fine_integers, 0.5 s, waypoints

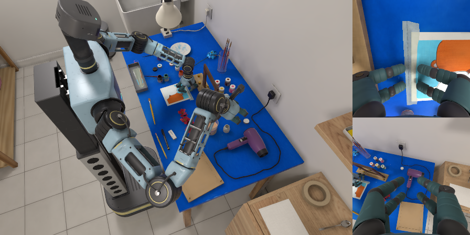R 520 -299 441, 62 17 -77, 26 -97 -1, 24, tips 19 -20 131, 19 20 131, -19 20 131, -19 -20 131. L 516 216 -4, -6 0 -100, -100 0 6, 18, tips 19 17 109, 19 -17 109, -19 -17 109, -19 17 109. Base. Camera 161 -730 1185, 15 54 -83, 94 -34 -5
51952,-29941,44120,-28405,-3743,-10268,2394,1889,-2040,13067,1857,1974,13141,-1857,1976,13096,-1857,-2008,13087,51626,21595,-386,21891,-21961,-626,1839,1857,1746,10882,1857,-1713,10923,-1857,-1744,10901,-1857,1707,10889,0,0,0

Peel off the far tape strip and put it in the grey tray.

51939,-29937,44126,-28397,-3741,-10270,2381,1893,-2025,13063,1857,1966,13146,-1857,1895,13063,-1857,-2011,13114,51611,21573,-1135,21909,-21971,-610,2006,1858,1824,11041,1857,-1738,10937,-1857,-1827,10965,-1857,1849,10991,7,-9,-2
